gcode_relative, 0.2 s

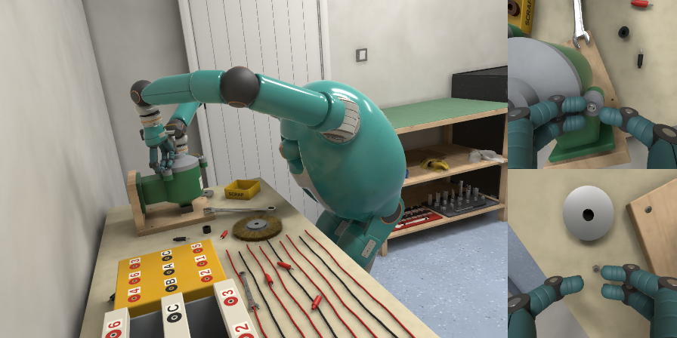R 516 -153 829, -1 0 -100, 39 92 -1, 18, tips 0 -18 130, 12 17 130, -12 17 130. L 581 76 984, -6 -12 -99, 44 89 -13, 13, tips 0 16 129, 12 -14 130, -12 -14 131. Base. Camera 578 1176 1282, -23 -93 -29, -96 27 -12

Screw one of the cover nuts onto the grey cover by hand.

T1 G91 G1 X0.0 Y0.0 Z0.0 A0.0 B0.0 C0.0 S18.3
T2 G91 G1 X0.4 Y0.7 Z-0.6 A0.5 B0.8 C7.8 S3.3
T2 M100 (thumb) 0.0 -2.6 0.0
T2 M100 (index) 0.0 2.5 -0.1
T2 M100 (middle) 0.0 2.7 -0.1
